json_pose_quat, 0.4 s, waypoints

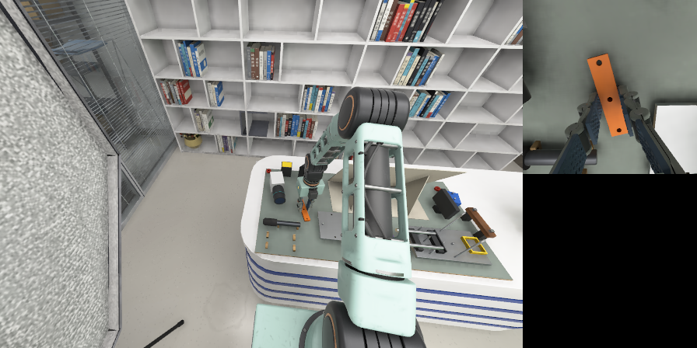R 539 5 32, 0 -1 -100, 25 -97 1, 25. Base. Camera 0 144 786, 69 7 -72, 11 -99 0
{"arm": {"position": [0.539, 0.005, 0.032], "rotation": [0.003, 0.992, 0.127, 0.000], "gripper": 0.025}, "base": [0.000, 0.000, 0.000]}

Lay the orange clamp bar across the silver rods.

{"arm": {"position": [0.534, -0.020, 0.128], "rotation": [0.004, 0.994, 0.107, -0.001], "gripper": 0.014}}
